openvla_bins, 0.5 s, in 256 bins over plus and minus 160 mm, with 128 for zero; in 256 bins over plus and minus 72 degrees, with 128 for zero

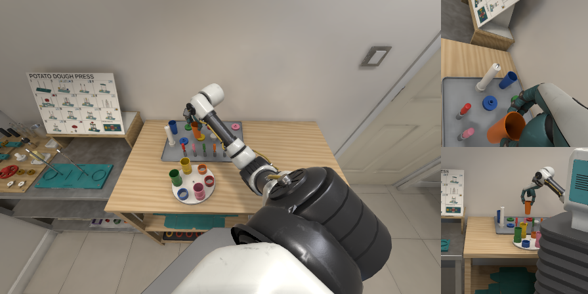R -117 -100 771, 0 64 77, -72 -53 44, 35, tips 15 20 124, 24 70 125, 6 71 125, -10 43 56, -22 42 51. Base. Head -44 50. Camera 710, 0 -64 -77

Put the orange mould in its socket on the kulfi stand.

141 173 90 127 129 129 54 127 131 127 128 126 128 128 126 127 128 128 128 128 128 128 128 128 128 128 128
